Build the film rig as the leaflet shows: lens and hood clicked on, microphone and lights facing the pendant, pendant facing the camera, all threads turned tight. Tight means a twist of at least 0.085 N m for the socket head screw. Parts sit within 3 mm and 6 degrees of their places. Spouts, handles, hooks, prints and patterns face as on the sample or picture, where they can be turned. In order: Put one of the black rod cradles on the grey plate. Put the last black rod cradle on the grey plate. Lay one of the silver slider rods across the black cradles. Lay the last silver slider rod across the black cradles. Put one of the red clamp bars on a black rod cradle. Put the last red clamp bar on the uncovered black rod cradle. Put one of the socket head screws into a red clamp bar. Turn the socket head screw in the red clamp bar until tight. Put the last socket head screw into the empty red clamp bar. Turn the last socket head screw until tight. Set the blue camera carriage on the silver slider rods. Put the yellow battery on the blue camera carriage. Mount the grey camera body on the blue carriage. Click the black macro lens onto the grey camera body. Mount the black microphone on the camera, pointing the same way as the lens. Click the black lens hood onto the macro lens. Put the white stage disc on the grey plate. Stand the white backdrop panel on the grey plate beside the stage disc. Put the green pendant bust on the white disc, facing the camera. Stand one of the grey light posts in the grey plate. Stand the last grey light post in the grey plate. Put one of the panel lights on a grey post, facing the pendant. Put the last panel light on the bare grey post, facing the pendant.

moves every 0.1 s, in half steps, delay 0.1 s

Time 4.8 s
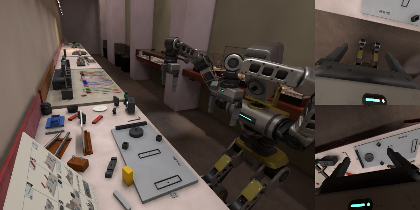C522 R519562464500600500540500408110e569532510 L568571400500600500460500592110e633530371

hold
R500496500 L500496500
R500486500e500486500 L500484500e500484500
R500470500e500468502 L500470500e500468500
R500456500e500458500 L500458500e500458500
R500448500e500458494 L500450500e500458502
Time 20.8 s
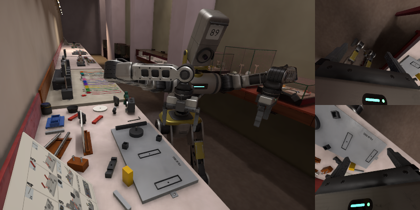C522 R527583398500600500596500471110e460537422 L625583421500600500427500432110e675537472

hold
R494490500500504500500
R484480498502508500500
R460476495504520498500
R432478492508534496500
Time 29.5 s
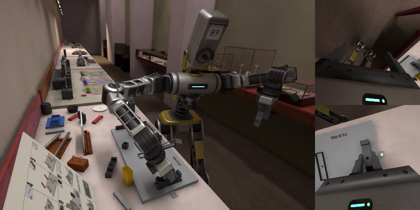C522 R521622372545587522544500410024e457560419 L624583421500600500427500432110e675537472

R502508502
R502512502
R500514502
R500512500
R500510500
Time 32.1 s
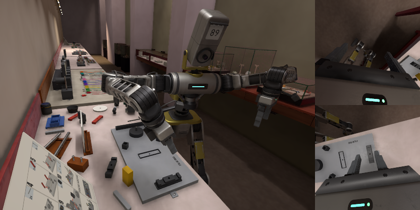C522 R517588371545587522544500410041e457548420 L624583421500600500427500432110e675537472

hold
hold
R500502500
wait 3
B500500497
B500500488
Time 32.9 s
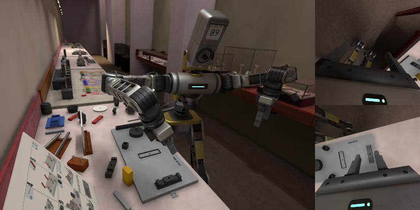C522 R517588371545587522544500410041e456549421 L624583421500600500427500432110e675537472

B500500476
R498500500 B500500462
L498500498 B500500450
R498500500 B500500441
R498500500 L498500500 B500500433
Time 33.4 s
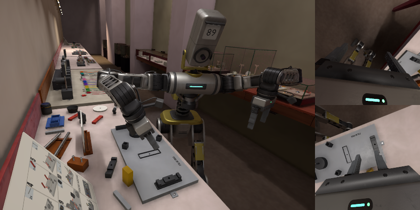C522 R497588378548587515530500405041e445549436 L611583411500600500417500444110e669537454

R498500502 B500500428
B501500425
B501500424
B500500425
R500500500 B500500429
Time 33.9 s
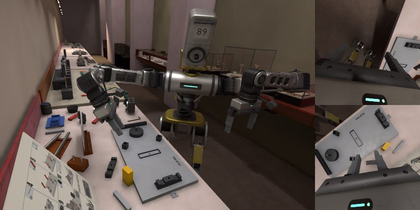C522 R465589398550587501502500400041e431549469 L583584398500600500405500469110e651537424

B500500436
B500500445
R502500498 B500500455
B500500467
R502500498 B500500480
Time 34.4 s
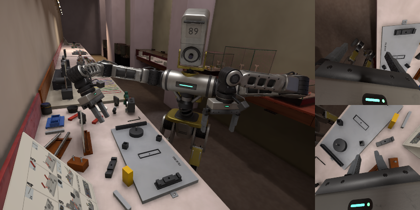C522 R447588418549587491483500401041e427549494 L563583395500600500401500488110e634537407

L502500500
R502500498
hold
hold
L500500500
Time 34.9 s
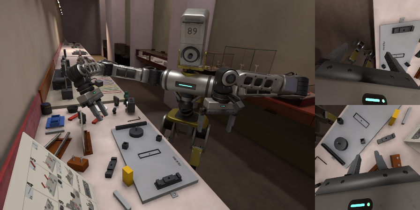C522 R446588418549587491482500402041e427549495 L562583395500600500401500489110e633537406

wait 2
R502492496500504502500
R504484490500512504500
R509484478502524508500
R513490468506538514500
R517498458507550518500
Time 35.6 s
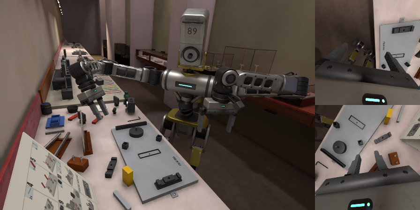C522 R447586415544589486469500405041e427547495 L562583395500600500401500489110e633537406

R519508453509558520503
R519518453513564518500
R521524453515566518500e525470453
R521530453518566517500e534470441
R521536455520564515504
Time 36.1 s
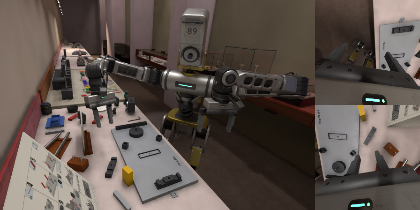C522 R453591402514597481419500441044e433539483 L562583395500600500401500489110e633537406

R523548457522566511500
R523558459522566509500
R523574461520560507500
R523586467518552505500
R515582478512536502500
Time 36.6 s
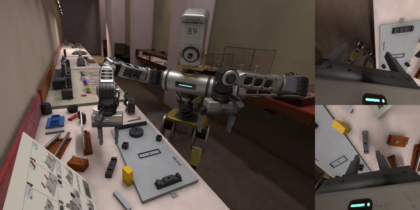C522 R459608391500600497400500493048e446543462 L562583395500600500401500489110e633537406

R506568488506518500500
R502548496
R500532500
R500514500
R500504500
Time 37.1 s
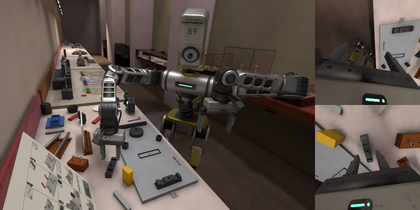C522 R460620389500600500400500501048e449549458 L562583395500600500401500489110e633537406

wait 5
R500498500
hold
hold
hold
R500512500
R500526500
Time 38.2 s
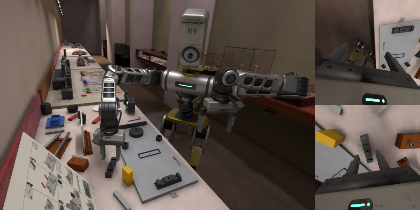C522 R460620389500600500400500501048e449549458 L562583395500600500401500489110e633537406

R500538500
R500542500
R500538500
R500530500
R500516500
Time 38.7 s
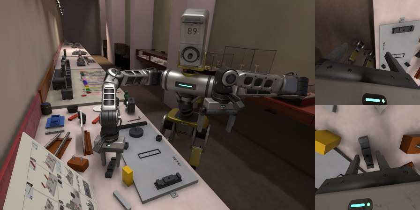C522 R460630389500600500400500501048e449554457 L562583395500600500401500489110e633537406

hold
R500500500500502500500
R500500500500502500467e504492496
Re504492496
hold
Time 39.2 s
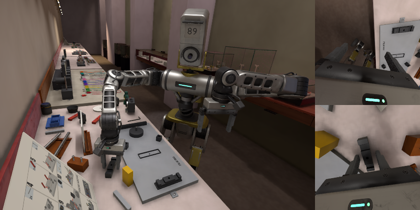C522 R460631389500600500400500502045e449554457 L562583395500600500401500489110e633537406

hold
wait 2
R500490500
R502478502500502500500
R510460506500508500500
R524448513500518500500
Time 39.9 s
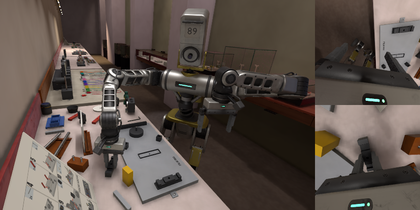C522 R460628390500600500400500503024e449551458 L562583395500600500401500489110e633537406

R545444525500536500500
R565450538500552500500
R575462546500560500500
R581474548500564498500
R583486548502568498500
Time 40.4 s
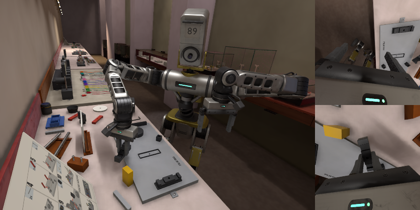C522 R476616398500600499410500543024e448539462 L562583395500600500401500489110e633537406

R583494546502568500500
R579504544500564500500e526466493
R571514542500558500500
R553526532500544498500
R533536519500528498500
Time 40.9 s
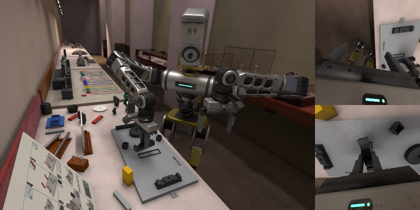C522 R496617410500600500448500585024e454532460 L562583395500600500401500489110e633537406

R516534508500514500500
R506526504
R500512500
R500504500
hold
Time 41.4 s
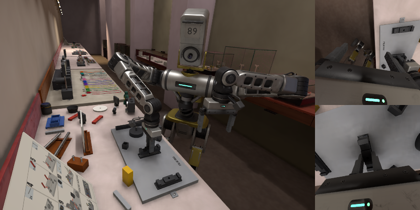C522 R499623412500600500456500590024e456534458 L562583395500600500401500489110e633537406

hold
hold
R500504500
R500508498
R500512498
R500512500
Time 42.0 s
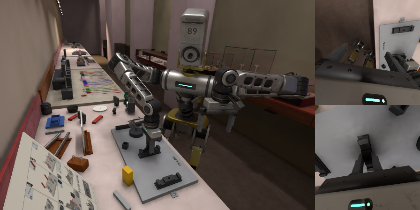C522 R499625412500600500456500590024e456535457 L562583395500600500401500489110e633537406

R500512502
R500510500
R500506500
R500502500
hold
hold
